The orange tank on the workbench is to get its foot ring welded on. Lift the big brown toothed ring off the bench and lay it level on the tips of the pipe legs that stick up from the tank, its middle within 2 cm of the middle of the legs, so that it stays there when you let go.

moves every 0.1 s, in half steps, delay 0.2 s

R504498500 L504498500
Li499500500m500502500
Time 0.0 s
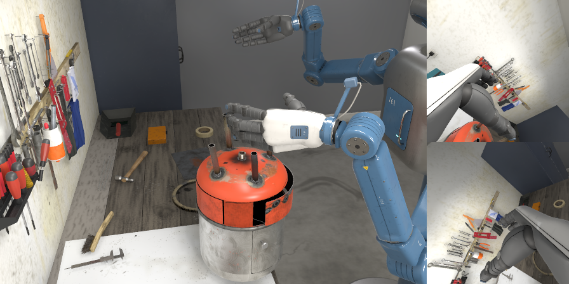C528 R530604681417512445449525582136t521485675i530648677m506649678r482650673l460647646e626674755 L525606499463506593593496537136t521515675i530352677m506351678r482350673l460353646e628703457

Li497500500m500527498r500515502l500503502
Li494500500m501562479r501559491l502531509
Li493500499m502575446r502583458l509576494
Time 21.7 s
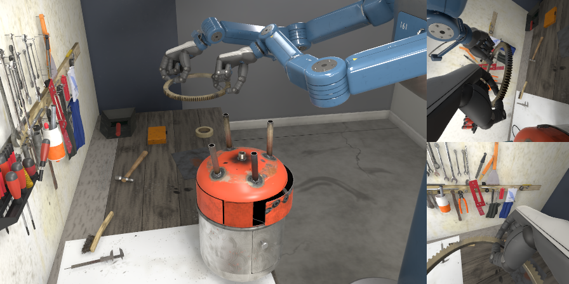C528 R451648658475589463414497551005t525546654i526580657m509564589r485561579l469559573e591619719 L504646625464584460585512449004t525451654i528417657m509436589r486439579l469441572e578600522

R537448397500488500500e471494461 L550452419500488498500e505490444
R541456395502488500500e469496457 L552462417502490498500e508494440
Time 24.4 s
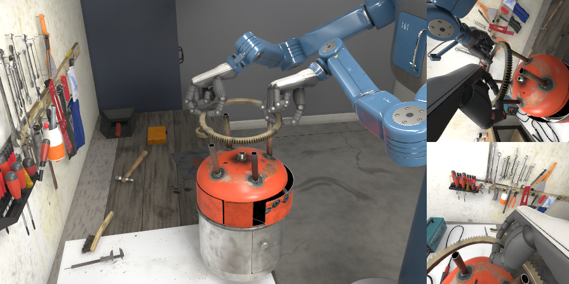C528 R486648569485593465404495528005t525546655i526580657m509564589r485561579l469559573e577627678 L545647549476587457595513473003t526451654i528417657m509436589r486439579l469441572e608607457

R502528502 L502526502
R504524502 L502524502e506510498
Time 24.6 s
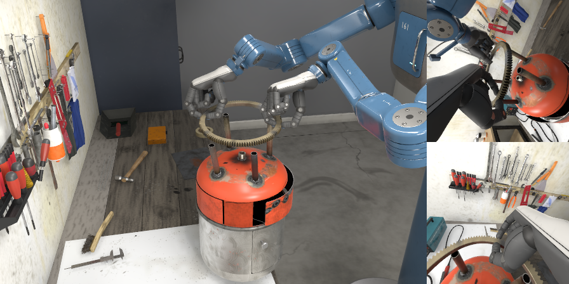C528 R486651569486593465404495528005t525545655i526580657m509564589r485561579l469559573e578629678 L545651549476587457595513473003t526451654i528417657m509436589r486439579l469441572e608609457

R504520504 L504520504e504506498
R504512504 L504514504e504504498
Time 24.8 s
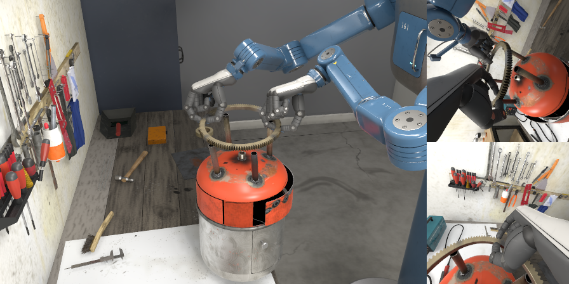C528 R486655569485593465404495528005t525546655i526580657m509564589r485561579l469559573e579631678 L545654549476587457595513473003t526451655i528417657m509436589r486439579l469441572e609610457

R504506502 L504508504e504504498
R504504502 L504504504e504506498
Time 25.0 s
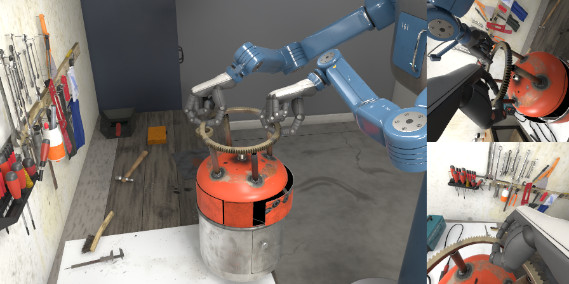C528 R486657569485593465404495528005t525546655i526580657m509564589r485561579l469559573e579631678 L545656549476587457595513473003t526451654i528417657m509436589r486439579l469441572e609611457

L504502502e504504496
R504506502 L504502502e502502498
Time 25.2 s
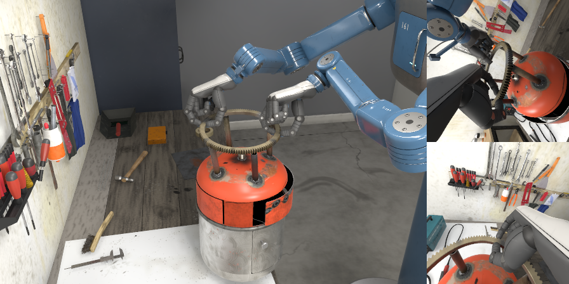C528 R486657569485592465404495528005t525546654i526580657m509564589r485561579l469559573e580631678 L545657549476587457595513473003t525451654i528417657m509436589r486439579l469441572e609611457

Le502500498
hold
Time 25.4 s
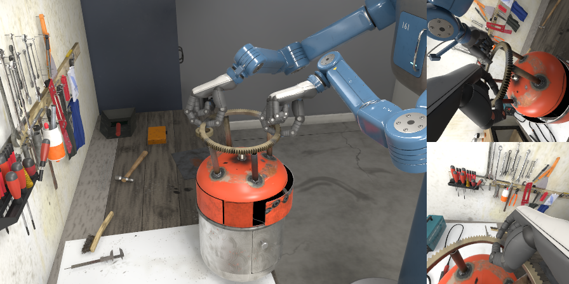C528 R486657569485592465404495528005t525546654i526580657m509564589r485561579l469559573e580632678 L545657549476587457595513473003t525451654i528417657m509436589r486439579l469441572e610612457

hold
R502494504500500500500 L502494502
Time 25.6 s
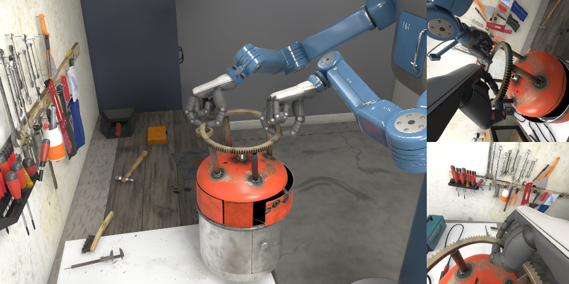C528 R486657568485592465404495528005t525546654i526580657m509564589r485561579l469559573e580631678 L545657549476587457595513473003t525451654i528417657m509436589r486439579l469441572e610611457

hold
hold
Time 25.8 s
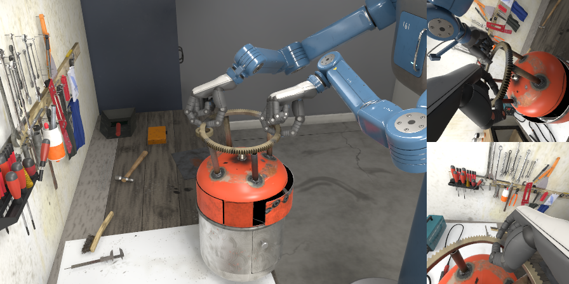C528 R486657568485592465404495528005t525546654i526580657m509564589r485561579l469559573e580631678 L545657549476587458595513473003t525451654i528417657m509436589r486439579l469441572e610611457

hold
hold
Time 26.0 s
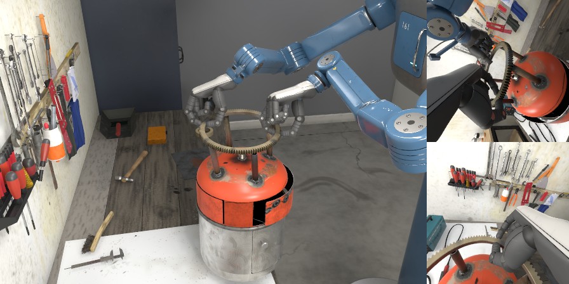C528 R486657569485592465404495528005t525545654i526580657m509564589r485561579l469559573e580632678 L545657549476587457595513473003t525451654i528417657m509436589r486439579l469441572e610611457

R506492504
hold
L504492504
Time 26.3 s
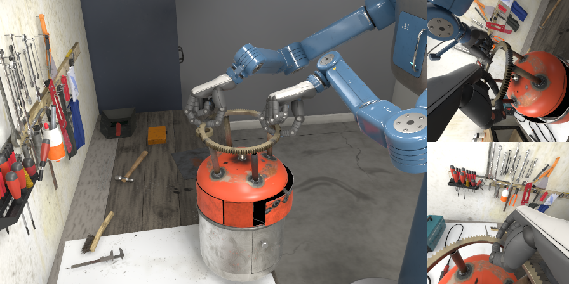C528 R486657569485592465404495528005t525546654i526580657m509564589r485561579l469559573e580632678 L545657549476587457595513473003t525451654i528417657m509436589r486439579l469441572e610611457

hold
R502498500t502517493i503485491 L504496502500500500500t503485492i500516491
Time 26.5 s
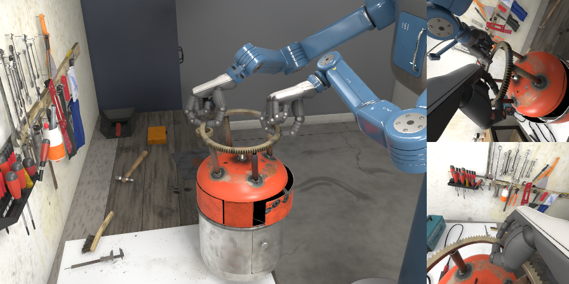C528 R486657569485592465404495528005t525546654i526580657m509564589r485561579l469559573e580632678 L545657549476587457595513473003t525451654i528417657m509436589r486439579l469441572e610611457

Rt501507497i501493496r501500500l499500500 Lt501493497i500507497
R504496502t500499500i501500500 Lt501500500i501500500r501500500l499500500
Ri500501500 L504496502t501500500
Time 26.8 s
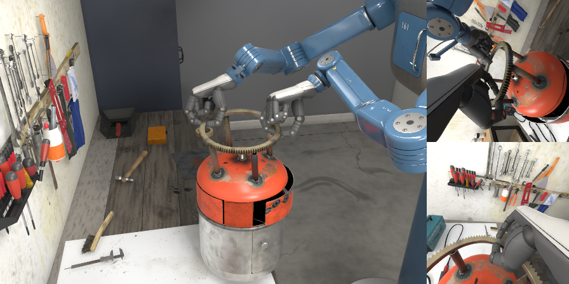C528 R486657569485592465404495528005t526545654i526580657m509564589r485561579l469559573e580632678 L545657549476587457595513473004t525451654i526417657m509436589r486439579l469441572e610611457

Lt500501500i501499500
Rt500500499i500501499r499500500l501500500 Lr499500500l501500500
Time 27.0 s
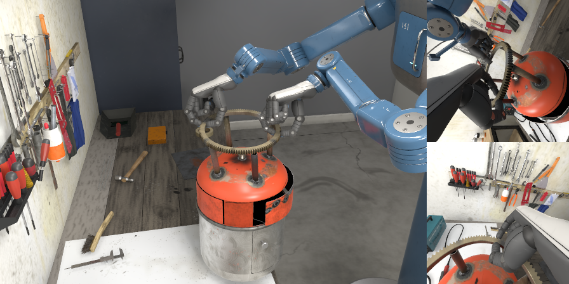C528 R486657569485592465404495528006t526544655i526580657m509564589r486561579l468559572e580632678 L545657549476587457595513473005t525452655i527416658m509436589r486439579l468441572e610611457

Rt500498499i500502499 Lt500502499i500498499
Rt500494500i499507499m500499503r499499502l501500502 Lt500506500i499493499m500501503r499501502l501500502
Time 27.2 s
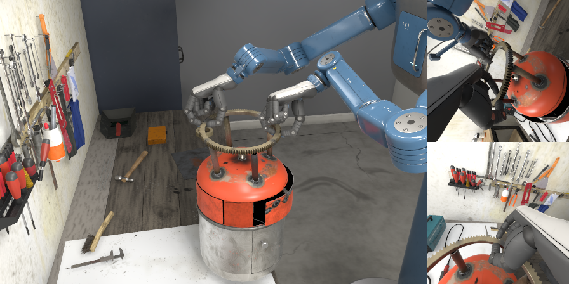C528 R486657569485592465404495528008t526543655i526582657m509564589r486561580l468559572e580632678 L545657549476587457595513473007t525453655i528415658m509436589r486439579l468441572e610611457

Rt498491502i498511500m500498509l502496504 Lt499508500i497491499m500501508l500500504
Rt499496500i499508500m500497511r500497508l501498504 Lt499505500i497495499m500501508r500503508l501502505
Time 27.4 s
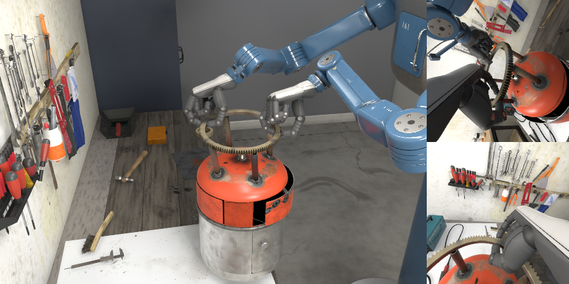C528 R486657569485592465404495528012t526541654i526585656m509564590r486561580l468559573e580632678 L545657549476587457595513473010t525456654i528412657m509436590r486439580l468441573e610611457

Rt499501499m500499510r500498505l501498507 Lt500501500i498499500m499500509r500502505l502503508
Rt500504499m500500507r500499503l501499506 Lt500499500m499501508
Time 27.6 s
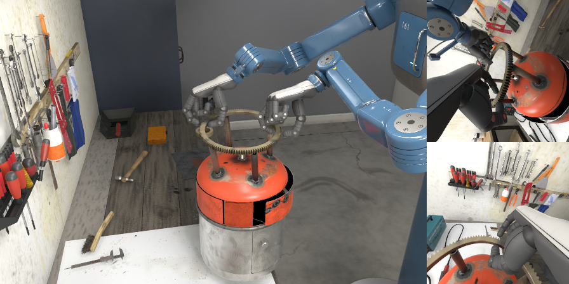C528 R486657569485592465404495528019t524536655i524592656m509562598r485559584l469556576e580632678 L545657549476587457595513473017t524460655i525407656m509437596r486441583l468442576e610611457

Rt500502500i500501500r500500503l501499506 Lm500501506r500500503l500500504
R504494502t499498500i499504500m500500502l501500503 L504494502t499503500i499497500m500500503l500500503
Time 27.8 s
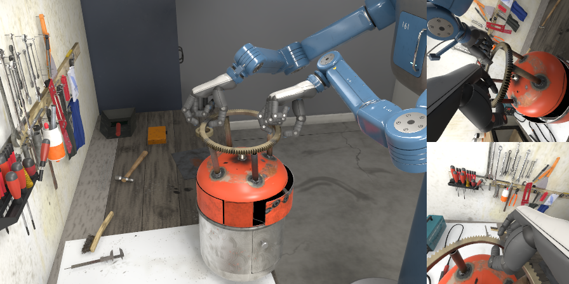C528 R486657569485592465404495528017t524538654i525593656m509561603r486558587l469556581e580632678 L545657549476587457595513473016t525460655i525407657m509438602r486442587l470444581e610611457

R502490502r500500503l501500502 L504488504t499504500i499496500r500500503
R500472506t500498500m500500501r500500503 L504472506m500500501r500500503
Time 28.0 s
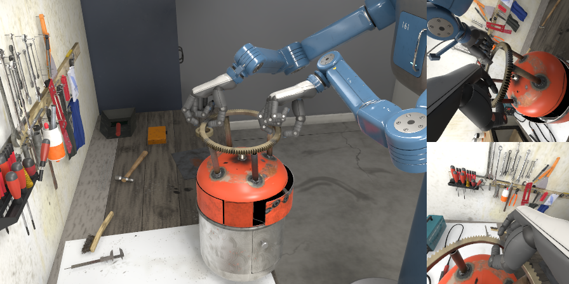C528 R486657569485592465404495528018t524538654i524594656m509561604r486558589l469555583e580632678 L545657549476587457595513473017t524460655i525406657m509438604r486442589l469444583e610611457

R500452510r500500503 L504456510r500500503l501501501
R497434520r500500503 L509440520
